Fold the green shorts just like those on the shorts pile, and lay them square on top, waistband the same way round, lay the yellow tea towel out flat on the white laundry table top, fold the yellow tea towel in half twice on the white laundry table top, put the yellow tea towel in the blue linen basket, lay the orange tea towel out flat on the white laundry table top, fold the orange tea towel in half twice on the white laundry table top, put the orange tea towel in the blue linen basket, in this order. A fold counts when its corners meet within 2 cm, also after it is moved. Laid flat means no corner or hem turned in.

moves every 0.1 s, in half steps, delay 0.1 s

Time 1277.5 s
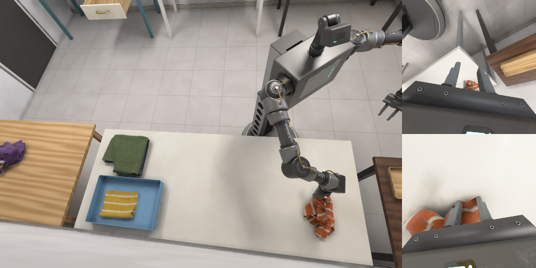C564 R633867316500600500566500575033e581769328 L730818414475589463560484421039e764749497

R500508500502500500495
hold
hold
R498506500
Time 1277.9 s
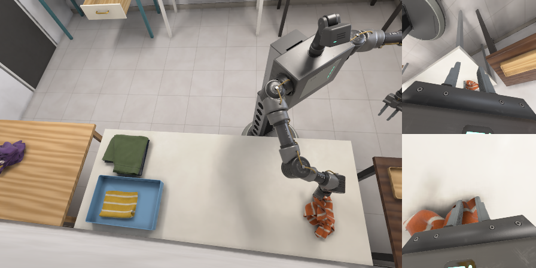C564 R633867316500600500566500575028e581770328 L730817414475589463560484421039e764749497

R498506500500500500495
hold
R500508502
hold
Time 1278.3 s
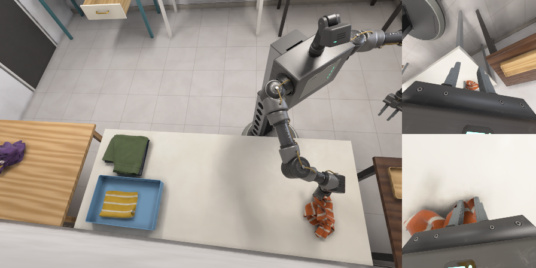C564 R633867316500600500566500575023e581770328 L730818414475589463560484421039e764749497

hold
hold
R498506502502500502495
hold
hold
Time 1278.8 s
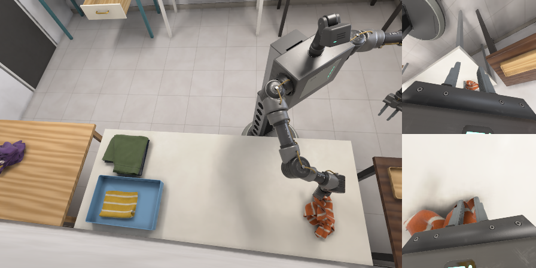C564 R633867316500600500566500575022e581769328 L730818414475589463560484421039e764749497

R500506500500500500500
R500506500500500500494
hold
hold
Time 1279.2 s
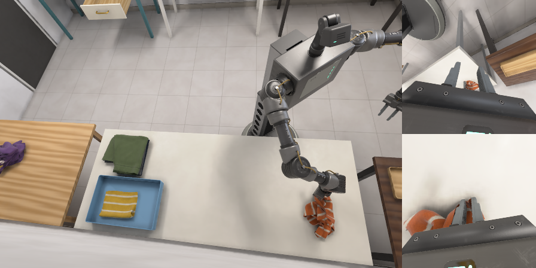C564 R633867316500600500566500575013e581770328 L730818414475589463560484421039e764749497

hold
R498504500500500500494
R498504500500500500494
R498506500500500500495
hold
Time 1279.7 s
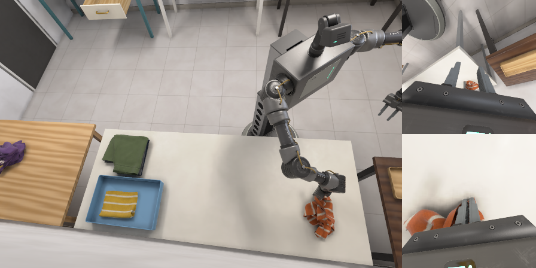C564 R633867316500600500566500575002e581770328 L730818414475589463560484421039e764749497

hold
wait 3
R500492500
R498482500
R500468500
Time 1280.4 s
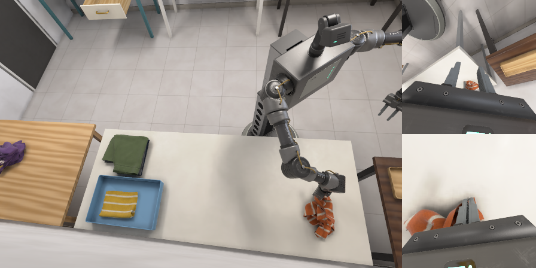C564 R633866316500600500566500575002e580769328 L730818413475589463560484421039e764749497

R498456502
R499450506
R497450510
R497452514e495464490
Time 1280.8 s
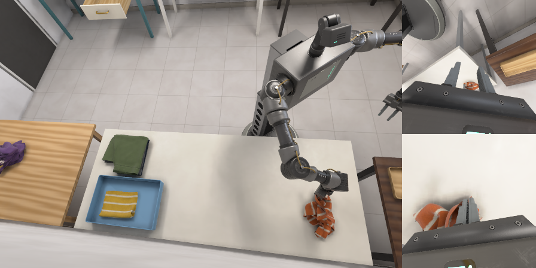C564 R633857317500600500566500575002e578763326 L730818413475589463560484421039e764749497

R496454519e497450488
R494454523e499452490
R494458525e495456492
R496466522502498500500e495466494
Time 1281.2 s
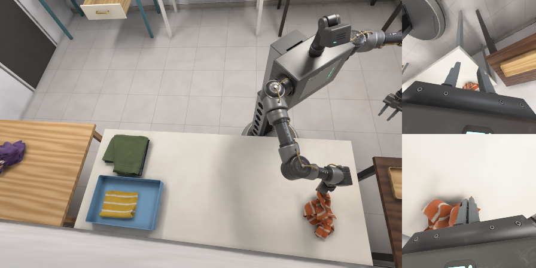C564 R632847321500600500566500575002e576754324 L730817413475589463560484421039e764748497

R496478519
R497488508
hold
hold
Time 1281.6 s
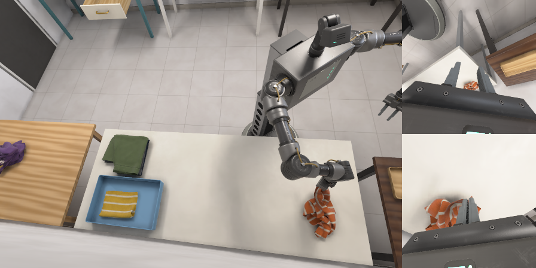C564 R631843324500600500565500576002e576751323 L730818413475589463560484421039e764749497

hold
hold
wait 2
R503488494500494500500
R507474485500484498500e504472498
